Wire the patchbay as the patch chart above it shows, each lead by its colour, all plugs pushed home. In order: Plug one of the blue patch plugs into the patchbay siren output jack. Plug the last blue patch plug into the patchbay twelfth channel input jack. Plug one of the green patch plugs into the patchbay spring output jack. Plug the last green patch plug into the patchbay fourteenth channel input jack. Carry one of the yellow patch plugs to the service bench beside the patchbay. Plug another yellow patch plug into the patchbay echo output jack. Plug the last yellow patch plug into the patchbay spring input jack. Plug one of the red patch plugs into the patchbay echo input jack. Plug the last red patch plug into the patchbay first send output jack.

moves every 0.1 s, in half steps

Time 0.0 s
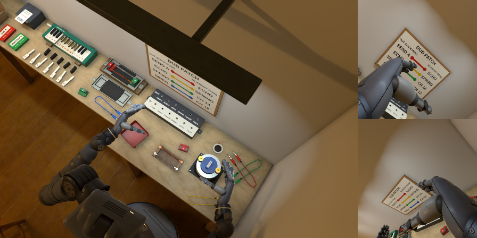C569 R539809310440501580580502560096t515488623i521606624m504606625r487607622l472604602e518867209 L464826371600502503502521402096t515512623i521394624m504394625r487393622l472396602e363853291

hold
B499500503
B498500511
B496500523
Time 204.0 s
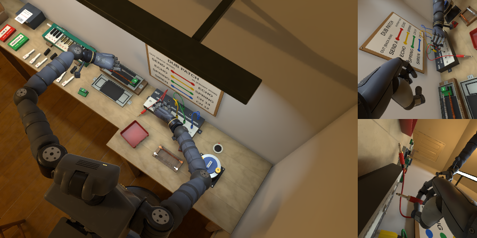C569 R482884420501522597401485505002t518534606i519557608m507545563r490543555l478542550e528838305 L423849448534591525409526532012t517472606i517433608m507457574r490460566l479461559e343799382

R500508498t499507497
R500510500
R495508503
R491504504
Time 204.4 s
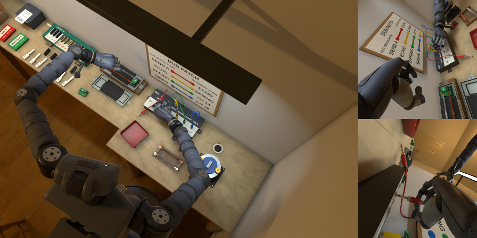C569 R481886420501522597401485504002t516535606i519557608m507545563r490543555l478542550e526839306 L423849448534591525409526532012t517472606i517433608m507457574r490460566l479461559e343799382

R501500496
R513500488
R509502498
R498502512
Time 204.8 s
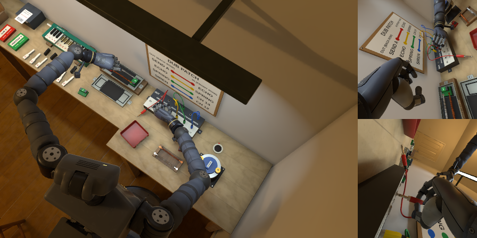C569 R482886419501522597401485504002t516534606i519557608m507545563r490543555l478542550e527839305 L423849448534591525409526532012t517472606i517433608m507457574r490460566l479461559e343799382

R495502503t501508496i502490494
R498502489t501507497i502491495
R505502495i501492495
R509504508t501508496i501491494
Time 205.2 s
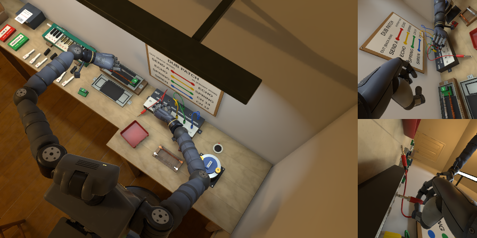C569 R482886419501522597401485504002t516535606i519556608m507545563r490543555l478542550e527839305 L423849448534591525409526532012t517472606i517433608m507457574r490460566l479461559e343799382

R499504504t502510495i502489493
R491504496t501508497i502490495
R501504494t501510496i502489494
R515504499t502512495i502488493
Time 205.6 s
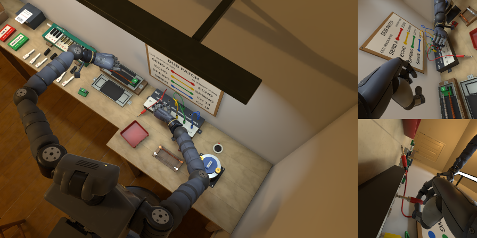C569 R482886419501522597401485504001t515535606i519556607m507545563r490543555l478542550e526839305 L423849448534591525409526532012t517472606i517433608m507457574r490460566l479461559e343799382

R505504503t503513493i503487491
R491506506t503515492i503485490
R493508503
R503510496
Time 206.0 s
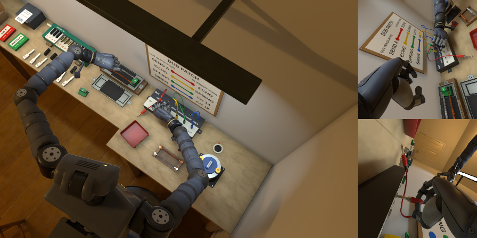C569 R481886420501522598401485504000t515536605i519556607m507545563r490543555l478542550e525839306 L423849448534591525409526532012t517472606i517433608m507457574r490460566l479461559e343799382

R507510495
hold
hold
hold
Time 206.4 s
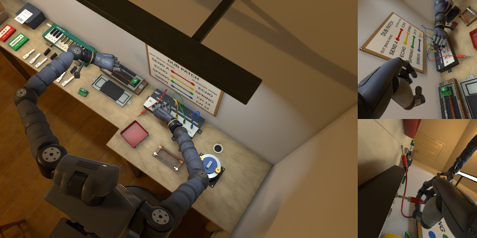C569 R481886420501522598401485504000t515536605i519556607m507545563r490543555l478542550e526839306 L423849448534590525409526532012t517472606i517433608m507457574r490460566l479461559e343799382

R509504504
R513500507
R502500498
R490502490
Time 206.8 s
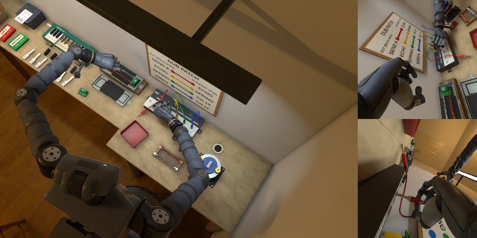C569 R481886420501522597401485504000t516535606i519556607m507545563r490543555l478542550e526839306 L423849448534591525409526532012t517472606i517433608m507457574r490460566l479461559e343799382

R500502492
R515502499
R505502505
R491504506
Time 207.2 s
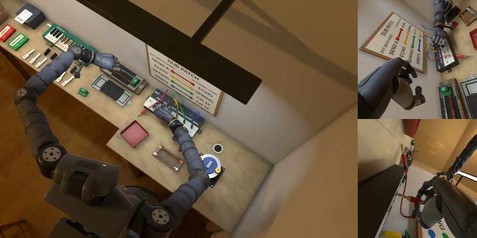C569 R482886420501522597401485504000t516535606i519556607m507545563r490543555l478542550e526839306 L423849448534591525409526532012t517472606i517433608m507457574r490460566l479461559e343799382

R496504497e502496502
R510504490e513494495
R508500500t503513493i502486492e504496503
R498498512t503514492e489498512
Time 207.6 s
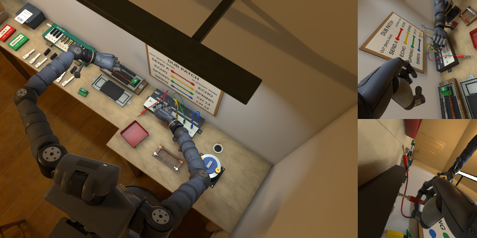C569 R482887420501522597401485505001t517535606i519556607m507545563r490543555l478542550e527839306 L423849448534591525409526532012t517472606i517433608m507457574r490460566l479461559e343800382

R493498503t503515492i503485491
R497500487t502511495i502488494
R503500495t502509496i502491495
R508500510t502511495i502489494
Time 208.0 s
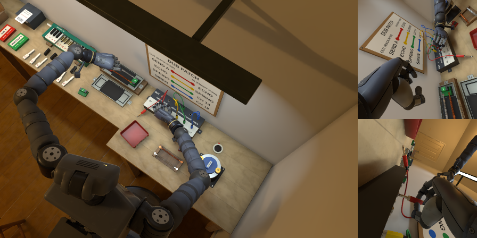C569 R482887419501522597401485505001t517535606i519556608m507545563r490543555l478542550e527839305 L423849448534591525409526532012t517472606i517433608m507457574r490460566l479461559e343799382

R502502509t501507497i501493496
R496506499
R495504495
hold
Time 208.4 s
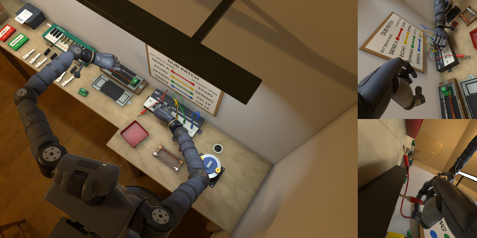C569 R482887420501522597401486505002t517534606i519556608m507545563r490543555l478542550e526839306 L423849448534591525409526532012t517472606i517433608m507457574r490460566l479461559e343799382

R500500498
hold
hold
hold
hold
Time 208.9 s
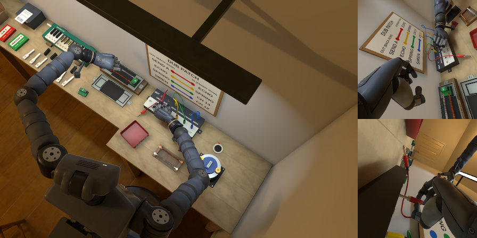C569 R482887419501522597401486504002t517534606i519556607m507545563r490543555l478542550e526839306 L423849448534591525409526532012t517472606i517433608m507457574r490460566l479461559e343799382

hold
R500502500494500501500
R500504500485500501500t502511494i502490494
R500506500482500500500
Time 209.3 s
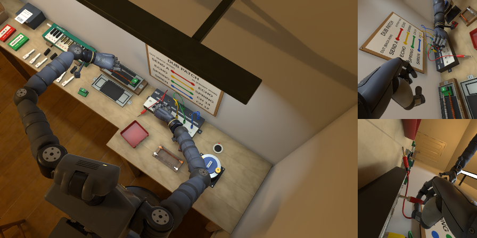C569 R482888419501529596401485505001t516535606i519556607m507545563r490543555l478542550e527837307 L423849448534591525409526532012t517472606i517433608m507457574r490460566l479461559e343799382

R500508498480500500500i502489494
R500508498477500502500t503513493i503487492
R500510498479500502500t503516492i503485491
R500512500484500501500t504518490i504483489
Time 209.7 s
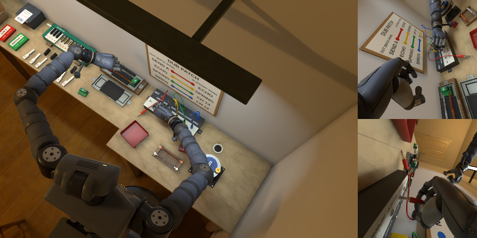C569 R482889419501542591401485507001t515535606i519556607m507545563r490543555l478542550e530831310 L423849448534591525409526532012t517472606i517433608m507457574r490460566l479461559e343799382

R500516498488500500500t504520488i504481487
R500522498t505522486i504480485
R500526498t506523485i505479485
R500524498t506523485
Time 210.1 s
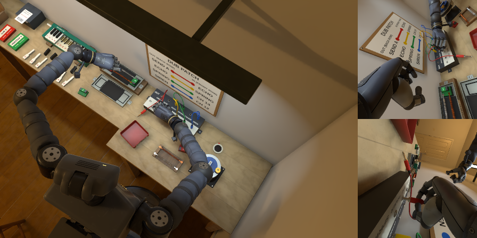C569 R482891419501545589401486508000t515536605i519556607m507545563r490543555l478542550e529830312 L423849448534590525409526532012t517472606i517433608m507457574r490460566l479461559e343799382

R499530496
R501534496
R500536498
hold
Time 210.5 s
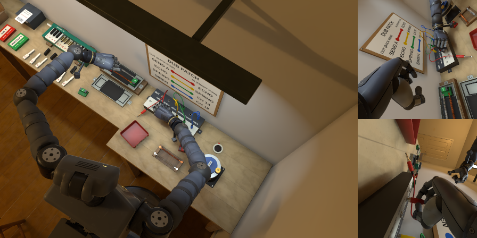C569 R482894419500545589401485508000t514536605i519556607m507545563r490543555l478542550e527831312 L423849448534590525409526532012t517472606i517433608m507457574r490460566l479461559e343799382

hold
R498516498
hold
hold
R498522498
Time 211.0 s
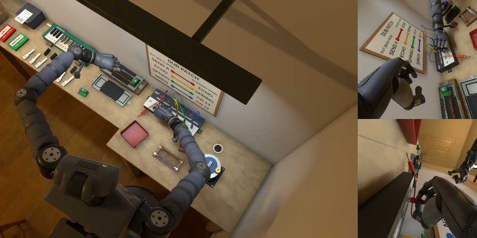C569 R482894419500545589401485508000t514536605i519556607m507545563r490543555l478542550e527831312 L423849448534590525409526532012t517472606i517433608m507457574r490460566l479461559e343799382

R498528498
hold
R498526498i505479486
R498518498t506516492i503486491m500499503r500499502l500499501
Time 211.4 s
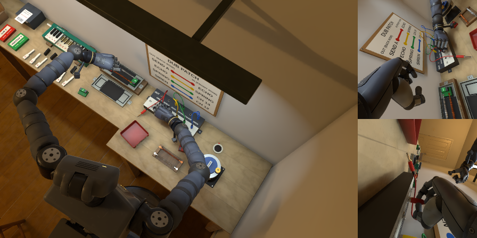C569 R482894419500545590401485508000t514536605i519556607m507545563r490543555l478542550e526832313 L423848447534590525409526532012t517472606i517433608m507457574r490460566l479461559e343799382

R498508498t504503499i500499498m500498507r500499504l501499503
R498506498t504493501i499509500m500499507r500498508l501498507
R498502500t503491502i498511501m500498505r500499505l500498505
R497498495t503491502i499510501m500500502r500499503
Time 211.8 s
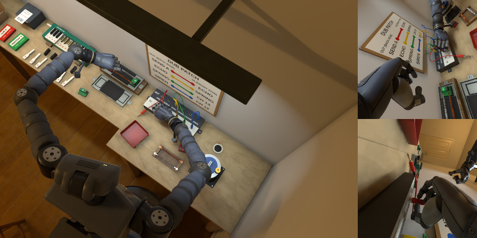C569 R482895419501546589401486508005t516532606i518561606m507544569r490541561l479540555e527831312 L423849448534591525409526532012t517472606i517433608m507457574r490460566l479461559e343800382

R498492491t501496501i500504501m499500504r500500503l500500502
R500490480t500500499
R500486469i500499500l501500502
R502478462r500500502
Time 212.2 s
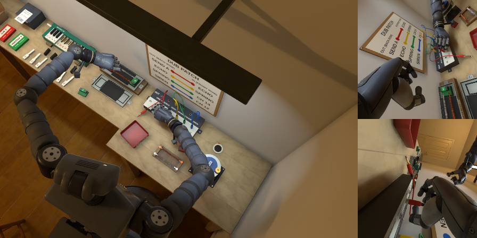C569 R482893416501545589401486508014t518527607i518568608m506543573r490541565l478539558e531831308 L423849448534591525409526532012t517472606i517433608m507457574r490460566l479461559e343799382

R499470455
R501472457i500499500l500500501
R499478467
R499486484
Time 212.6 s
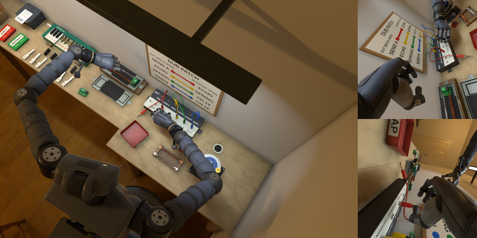C569 R482887406501545589401486508013t517527606i518567608m506543574r490541566l479539560e539831300 L423849448534591525409526532012t517472606i517433608m507457574r490460566l479461559e343799382

hold
hold
R500502500
hold
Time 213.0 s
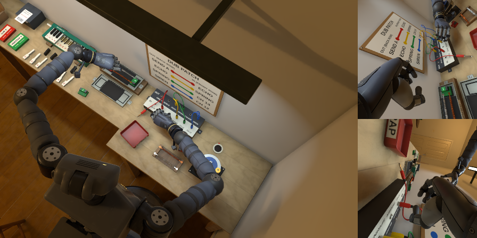C569 R482886406501545589401486508013t517527606i518567608m506543574r490541566l479539560e540831300 L423849448534591525409526532012t517472606i517433608m507457574r490460566l479461559e343799382

hold
hold
R500500498
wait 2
R497488485 L503504495500498498500
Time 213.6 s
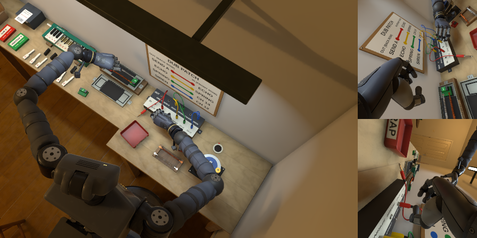C569 R482886405501545589401486508013t517527606i518567608m506543574r490541566l479539560e540831300 L423849448535590525409526532012t517472606i517433608m507457574r490460566l479461559e343799382

R492474468 L506508491503494496500
R490464457498502502500 L509510486505492495500
R493460454495506505500 L510512482507490493500
R502464460492512511500 L510516482507490493500
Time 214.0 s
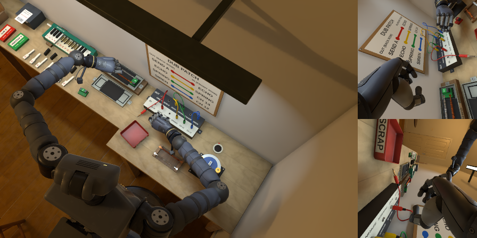C569 R480880398502547588402485510013t517527606i518567608m506543574r490541566l479539560e545831292 L425851446536588530408528528012t517472606i517433608m507457574r490460566l479461559e340800380

R512470472489516516500 L512518480507488493500
R518478483484520519500 L514518480508486491500
R523482488483524523500 L514518480508486491500
R524482491485524525500 L512518480506486491500
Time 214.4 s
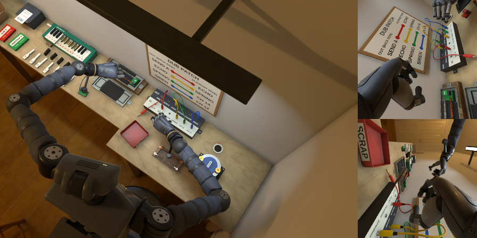C569 R484874392508558581409471529013t517527606i518567608m506543574r490541566l479539560e547835284 L428855442538584539407533519012t517472606i517433608m507457574r490460566l479461559e335801376

R526480491487524526500 L512516480506486491500
R528480493487526524500 L512516480506486491500
R527482495487526526500 L512516480506484491500
R527482495489524526500 L512516482506484491500
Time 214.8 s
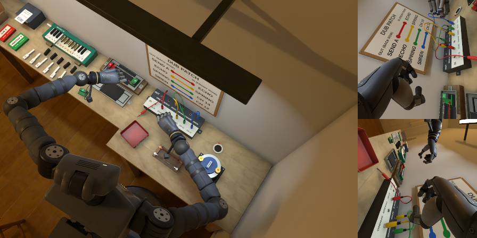C569 R490870391510568573423459548013t517527606i518567608m506543574r490541566l479539560e545840277 L431859438538580547408538510012t517472606i517433608m507457574r490460566l479461559e332803373

R527484495491524527500 L510516482504484491500
R529484496491524527500e477532471 L512516482504484491500e491530482
R530484494490524529500 L512516482506482489500
R532484492490524529500 L514516480506480489500
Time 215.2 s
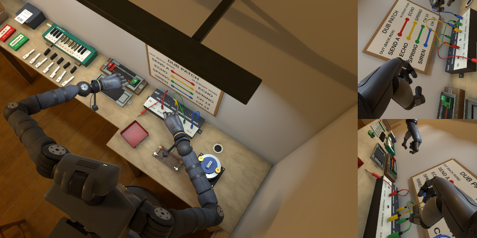C569 R497867389507575566442449564013t517527606i518567608m506543574r490541566l479539560e541846271 L433862434537575555411545500012t517472606i517433608m507457574r490460566l479461559e330809370

R535484491491524527500 L514516480504480489500
R538484491489524526500 L514516482505478487500
R541484490487522526500 L514518480505474485500
R543484488485522523500 L515516478505472485500
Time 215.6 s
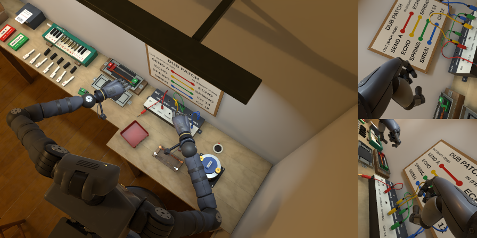C569 R505864387502582558465446577013t517527606i518567608m506543574r490541566l479539560e539849267 L436865430534569563417554486012t517472606i517433608m507457574r490460566l479461559e330817366

R546484487485524522500 L514516480503470484500
R544484484484522519500 L514516480502468482500
R544484484482520517500 L514518480500468482500
R542484486483520515500 L514516482500468482500
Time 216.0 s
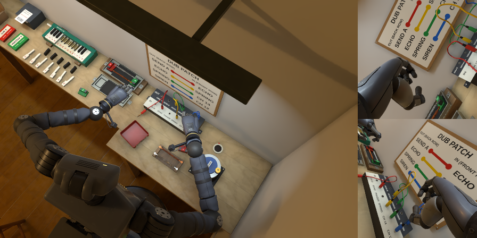C569 R514861383499588547485453587013t517527606i518567608m506543574r490541566l479539560e540848265 L439869427528565571430564469012t517472606i517433608m507457574r490460566l479461559e334828363

R539488488483520513500 L513514484498466481500
R538490485483518511500 L513514484496466481500e536566473
R536490485483518511500 L513514484495466483500
R535492487483518513500 L513514484495466485500
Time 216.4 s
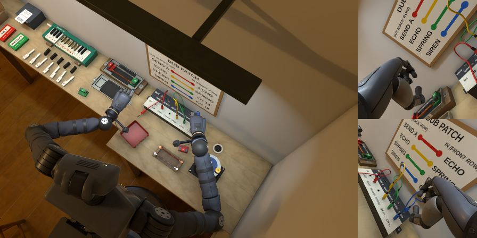C569 R521859380497592538500462593013t517527606i518567608m506543574r490541566l479539560e541847265 L441871424520564574447570453012t517472606i517433608m507457574r490460566l479461559e341841357

R533492488483520515500 L513512486493468484500
R531494488484520517500 L513512486491468484500
R529496489486520520500 L513512488491466484500
R527496489485520522500 L513512486491466484500
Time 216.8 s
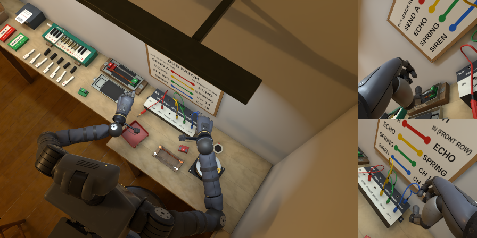C569 R528858377488596527520476595013t517527606i518567608m506543574r490541566l479539560e543845266 L443874421508567573472572437012t517472606i517433608m507457574r490460566l479461559e352852352

R524496491485520523500 L511510486489468483500
R522498490487520524500 L511510488489468485500
R520500492487522524500 L510508490487468485500
R520500492487522526500 L512508490487468485500
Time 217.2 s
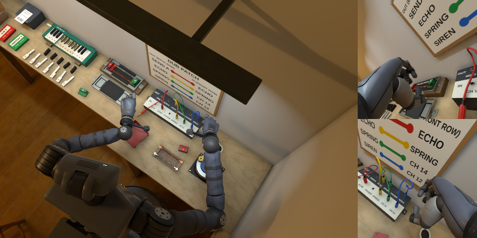C569 R532858375474594520538490592013t517527606i518567608m506543574r490541566l479539560e543845268 L445877418499574568497568426012t517472606i517433608m507457574r490460566l479461559e364860347

R518500491486520528500 L510510490486468487500
R520500490488520528500 L510508492484470489500
R520502490488522528500 L510508490484470489500
R518502489488522528500 L512508490484470489500
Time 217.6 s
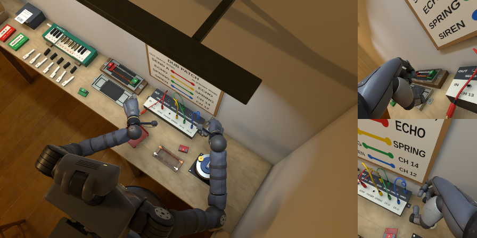C569 R536858373457589518552508585013t517527606i518567608m506543574r490541566l479539560e543845269 L447879415492581558520558421012t517472606i517433608m507457574r490460566l479461559e378865342

R518502489488520528500 L512510490484472491500
R521504486486520528500 L510510490483474492500
R524506484486520528500 L511512488483476492500
R524508482486520528500 L511512488485480493500
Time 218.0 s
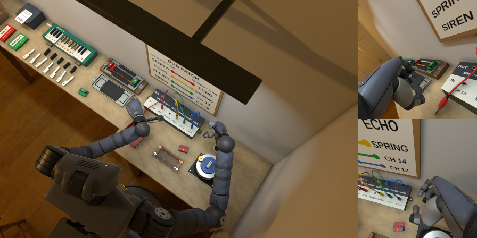C569 R540858370442580517560528575013t517527606i518567608m506543574r490541566l479539560e543844269 L450882413488588545538546420012t517472606i517433608m507457574r490460566l479461559e390866340

R526510481486520528500 L511512488485482493500e539498498
R526508481487520524500 L510510490484480497500e542494502
R526508481487518522500 L510510490484478501500
R526508481488516518500 L512512490481476504500
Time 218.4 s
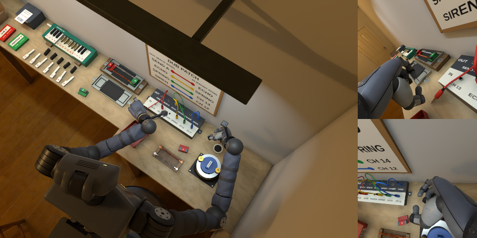C569 R544860366432571519563544564013t517527606i518567608m506543574r490541566l479539560e543844268 L451884410484593535549538422012t517472606i517433608m507457574r490460566l479461559e399865339

R527510479489516516500 L512514492480474506500e554482517
R529510475489516516500 L509518494485478505500e540482522
R532510474488516518500 L505522497489484504500e527486518
R529506475491516516500 L500524498493490503500e515494507
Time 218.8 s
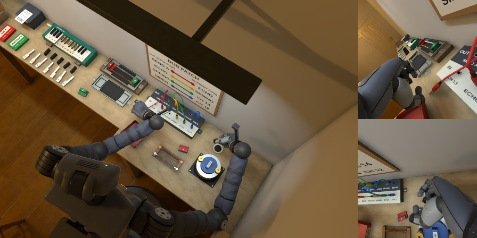C569 R551862361425562522564559550013t517527606i518567608m506543574r490541566l479539560e544843266 L453889408476595520561531427012t517472606i517433608m507457574r490460566l479461559e408862343

R525506478491514513500 L500520500
R515504487494508507500 L498512498498500500500
hold
L500502500
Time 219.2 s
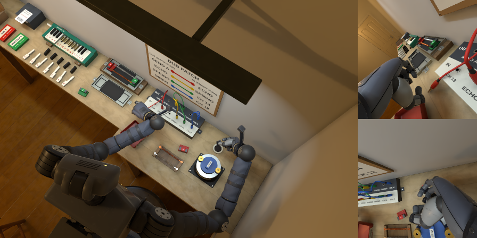C569 R554862358423559524563563545013t517527606i518567608m506543574r490541566l479539560e545843264 L453891408476595518561530427012t517472606i517433608m507457574r490460566l479461559e409862343

hold
hold
L500498500
hold
L500498500
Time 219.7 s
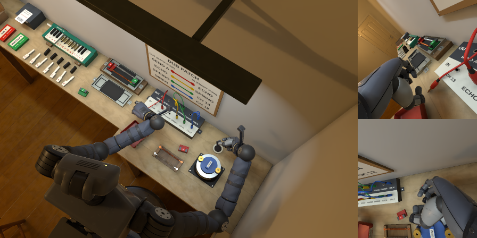C569 R554862358423560524563563545013t517527606i518567608m506543574r490541566l479539560e545843264 L453891408476595518561530427012t517472606i517433608m507457574r490460566l479461559e409862343

R500498502
L500498500
hold
hold
hold
